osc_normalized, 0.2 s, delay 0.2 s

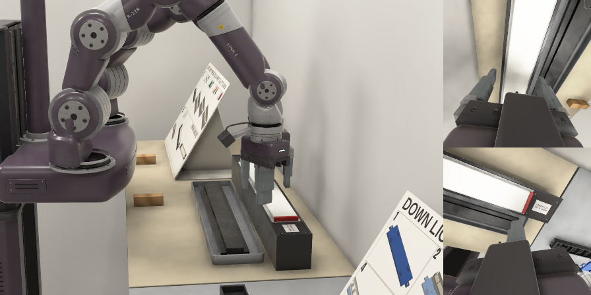R 425 -222 973, 1 0 -100, 57 -82 0, 0. L 453 -10 938, -1 2 -100, -100 -8 1, 86. Base. Camera 266 -1568 1430, 5 97 -25, 100 -5 1

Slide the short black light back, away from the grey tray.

[-0.186, 0.115, -0.010, -0.002, -0.002, 0.341, 1.00, -0.002, 0.003, -0.099, -0.009, -0.007, 0.000, -0.84, 0.000, 0.000, 0.000]
